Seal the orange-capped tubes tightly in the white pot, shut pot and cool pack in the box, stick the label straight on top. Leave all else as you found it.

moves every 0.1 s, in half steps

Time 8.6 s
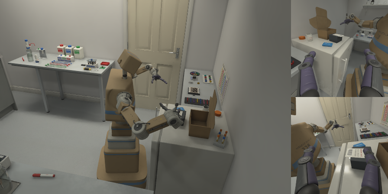C530 R557697565495515599596528500126t500426646i500574647e503697497 L546713703522509403403488477126t500575646i500426647e476721768

R496498501 L498498500
R496494501 L498494500
R496486501e507492505 L496484499e504490499
R496474501e511480506 L496472499e504478497
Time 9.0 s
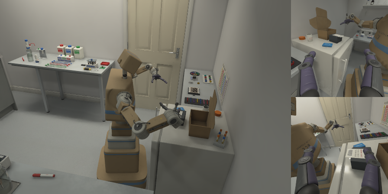C530 R557696565495515599596528500126t500426646i500574647e504697497 L546712703522509403403488477126t500575646i500426647e476721768

R496462501e512468508 L496462501e504464497
R496452501e512460508 L496454501e504456497
R496444503e512454508 L498446500e506454499
R496444503e512454508 L498444498e506454499
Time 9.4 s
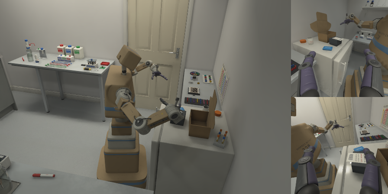C530 R557685565495515599596528500126t500426646i500574647e505689498 L546701703522509403403488477126t500575646i500426647e476712768

R496452501e509456506 L498452498e506458499
R498456500e507456507 L498454500e504458497
R498458500e505456505 L498458500e504458497
R496456501e503454504 L496456501e502456498
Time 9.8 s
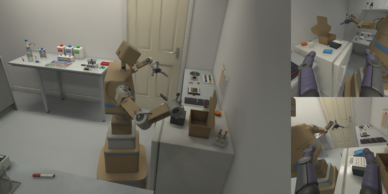C530 R557676565495515599596528500126t500426646i500574647e506680499 L546693703522509403403488477126t500575646i500426647e477704767

R496454501e502452502 L496454499e502454500
R496454501e502454502 L496454499e502456500
R498458500e503458504 L498458500e504460499
R498464500e503462504 L498464500e504462497
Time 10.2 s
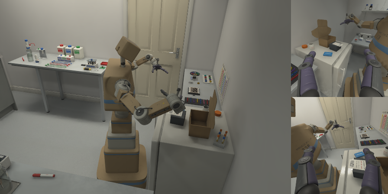C530 R557669565495515599596528500126t500426646i500574647e506671499 L546685703522509403403488477126t500575646i500426647e477695767

R496460503e502458502 L498462500e504460497
R496454503e502454502 L498454498e504456497
R496454501e502454502 L496452499e504456499
R496456501e502456502 L496456501e502456500
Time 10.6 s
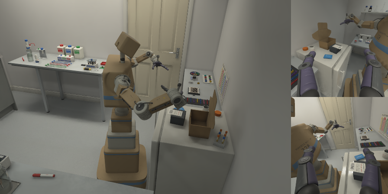C530 R557659565495515599596528500126t500426646i500574647e506662499 L546676703522509403403488477126t500575646i500426647e477687767

R496460501e502458502 L498460500e504458499
R496458501e503456504 L498458500e504458497
R498456500e503454504 L498454498e504456497
R498460500e502456502 L496458499e502458498
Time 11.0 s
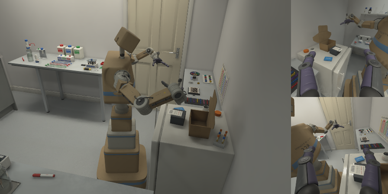C530 R557651565495515599596528500126t500426646i500574647e506653500 L546667703522509403403488477126t500575646i500426647e477678767

R496468501e500460502 L496468499e502460498
R496480501e499476504 L496482501
hold
hold
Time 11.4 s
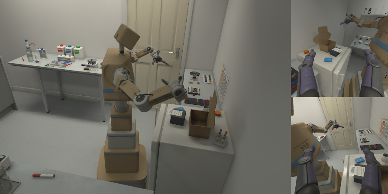C530 R557648565495515599596528500126t500426646i500574647e505648500 L546665703522509403403488477126t500575646i500426647e477673766

hold
hold
hold
R504506497494500489500t500509500i500491500
R515520493486500478500t500512500i500488500
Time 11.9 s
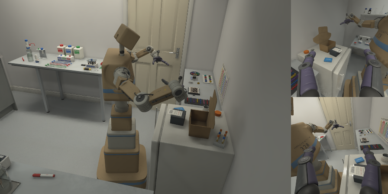C530 R557648565495515599596527500126t500426646i500573647e506647500 L546664703522509403403488477126t500575646i500426647e477673766

R532538488473500460500t500511500i500489500e509446503
R548554482462500444500t500508499i500490499e501438504
R557568476451496431500t500506500i500489500e503440506
R562578473442492427500t500505500i500489500e512458510
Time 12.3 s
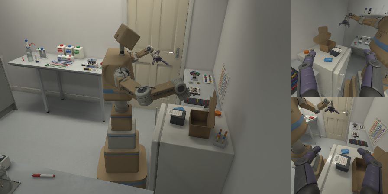C530 R567660562505540592599489500098t500442646i500556647e507637500 L546664703522509403403488477126t500575646i500426647e477673766

R566580472439486430500t500506500i500488500e521468515
R568582472435482432500t500507500i500489500
R568582474430476437500t500508500i500489500
R567582476429470441500t500508500i500488500
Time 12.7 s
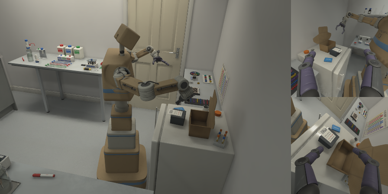C530 R582678555521570569583450526076t500450646i500542647e511631504 L546664703522509403403488477126t500575646i500426647e477673766

R569584476424464448500t500508500i500488500
R569584476423462455500t500508500i500488500
R571586477420460461500t500508500i500488500
R567586478419458467500t500511500i500494500
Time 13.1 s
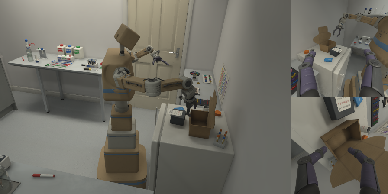C530 R597695549533588533553454571052t500460646i500528647e520630513 L546664703522509403403488477126t500575646i500426647e477673766

R565584478421456475500t500512500i500494500
R559578479426460483500t500512500
R544556486443470490500t500503499i500494498
R525538494462482492500t500513496i500479493
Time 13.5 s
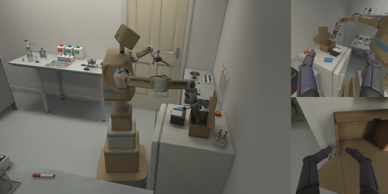C530 R610711543540592498525491596033t500473646i500522647e531632527 L547664703522509403403488477126t500575646i500426647e477673766

R510520498479490496500t500504499i500495499
R502510500t500513497i500486495
Rt500498502i500511503
Ri500511503
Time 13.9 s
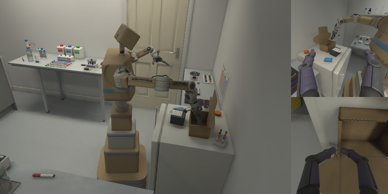C530 R611713543542591491520500598010t500483644i500510643e533633531 L546664703522509403403488477126t500575646i500426647e477673766

hold
R496498499
Rt500504500i500496500
R498504498i500496500
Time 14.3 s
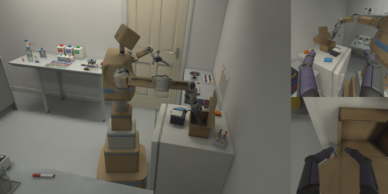C530 R611714543542591491520500598026t500478646i500521646e533633531 L546664703522509403403488477126t500575646i500426647e477673766

R500510498t500505500i500496500
R502524498t500504500i500496500
R503534495t500504500i500496500
R503534495t500504500i500496500
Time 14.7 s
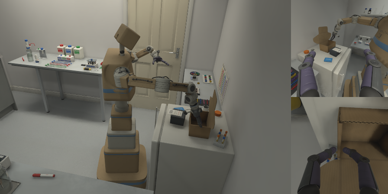C530 R612718543541591491521500598015t500484646i500516646e534636532 L546664703522509403403488477126t500575646i500426647e477673766

R503530495t500504500i500496500
R502518498t500504500i500496500
R500508498500498500500t500505500i500496500
Rt500499500i500495500
